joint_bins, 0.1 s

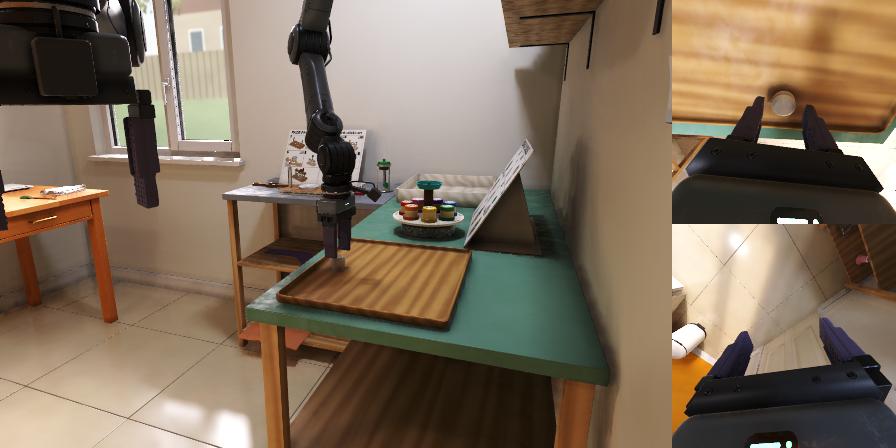R joints 6 2 21 93 -2 -99 -19, 442 -400 306, 0 0 -100, 0 100 0, 94. L joints -35 6 -21 84 11 -48 -147, 95 164 59, 0 0 -100, 36 -93 0, 54. Torso joints 777. Base. Camera 834 -465 374, -74 62 -26, 65 76 -2

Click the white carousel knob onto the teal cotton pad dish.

128 128 128 128 128 128 128 255 129 128 128 127 128 129 128 147 128 128 128 128
